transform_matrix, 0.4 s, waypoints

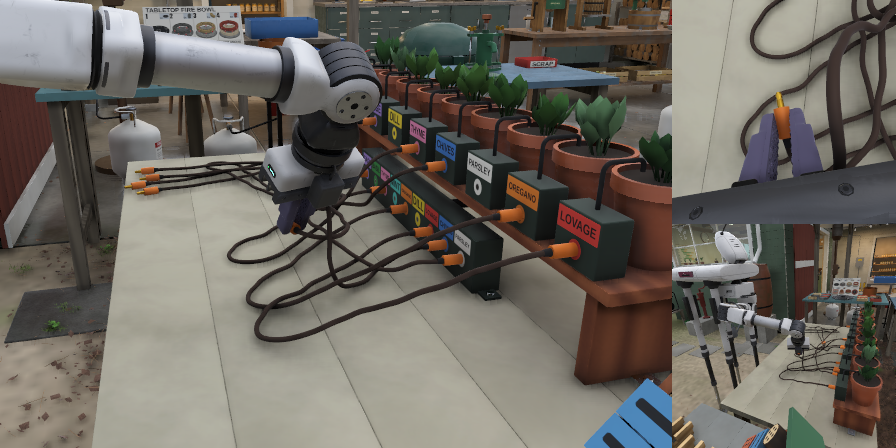R 689 -183 96, -17 51 -85, 95 33 1, 12. Base. Camera 545 -944 388, 24 90 -36, 97 -26 0
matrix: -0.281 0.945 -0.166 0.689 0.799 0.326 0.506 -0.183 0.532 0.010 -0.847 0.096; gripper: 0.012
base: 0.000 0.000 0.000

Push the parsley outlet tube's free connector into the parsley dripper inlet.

matrix: 0.130 0.987 0.098 0.732 0.836 -0.162 0.524 -0.194 0.532 0.013 -0.846 0.107; gripper: 0.000
